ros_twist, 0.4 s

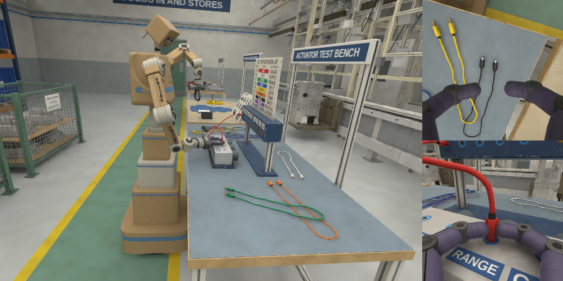R 430 -273 105, 90 43 -1, 43 -90 -2, 7, tips 0 -13 130, 0 11 130. L 292 363 239, 0 0 -100, -31 95 0, 25, tips 0 21 130, 0 -21 130. Base. Camera 212 -1613 550, 10 94 -32, 99 -9 5

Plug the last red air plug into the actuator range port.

right_twist: {linear: {x: 0.002, y: 0.000, z: 0.010}, angular: {x: 0.00, y: 0.00, z: 0.00}}
right_gripper: {position: 0.000}
right_thumb: {thumb_x: 0.000, thumb_y: 0.000, thumb_z: 0.001}
right_index: {index_x: 0.000, index_y: 0.004, index_z: 0.003}
left_twist: {linear: {x: 0.001, y: -0.002, z: 0.000}, angular: {x: 0.00, y: 0.00, z: 0.00}}
left_gripper: {position: 0.025}
left_thumb: {thumb_x: 0.000, thumb_y: 0.000, thumb_z: 0.000}
left_index: {index_x: 0.000, index_y: 0.000, index_z: 0.000}
cmd_vel: {linear: {x: 0.000, y: 0.000}, angular: {z: 0.000}}
